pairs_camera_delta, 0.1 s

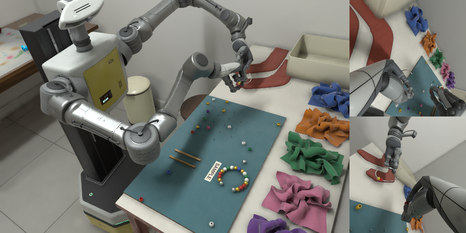R 263 -117 1101, 55 69 47, 73 -67 12, 0, tips 18 40 122, 19 63 123, 7 48 67, -11 47 60. L 281 -211 1195, -42 74 -52, -67 -64 -37, 1, tips 17 -38 134, 17 -63 135, 7 -49 68, -11 -47 60. Camera 786, -11 -75 -65

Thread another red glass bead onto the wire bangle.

R: position x=+17 y=-40 z=+34 rotation rx=-0.1 ry=+1.8 rz=-2.5 thumb thumb_x=+0 thumb_y=+7 thumb_z=-3 index index_x=+1 index_y=-7 index_z=-3 middle middle_x=+0 middle_y=+0 middle_z=+0 ring ring_x=+0 ring_y=+0 ring_z=+0 | L: position x=+0 y=+0 z=+0 grip=-1 thumb thumb_x=+7 thumb_y=-15 thumb_z=-5 index index_x=+3 index_y=+16 index_z=-7 middle middle_x=+0 middle_y=+0 middle_z=+0 ring ring_x=+0 ring_y=+0 ring_z=+0
